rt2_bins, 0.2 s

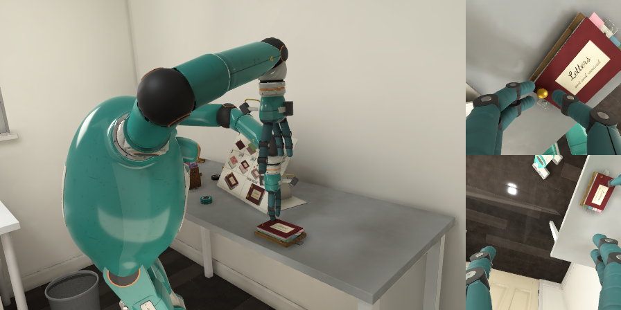R 310 -384 325, 1 0 -100, 68 73 1, 126, tips 0 -75 146, 12 74 147, -12 74 147. L 413 -98 53, 0 0 -100, -49 -87 0, 23, tips 0 20 145, 12 -19 147, -12 -19 147. Base. Camera 9 -1142 539, 25 94 -24, 96 -27 -6

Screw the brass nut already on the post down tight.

0 128 128 128 128 128 128 0 128 128 128 128 128 128 128 128 128 129 129 127 130 128 218 209 128 128 128 128 128 128 128 128 128 128 128 128
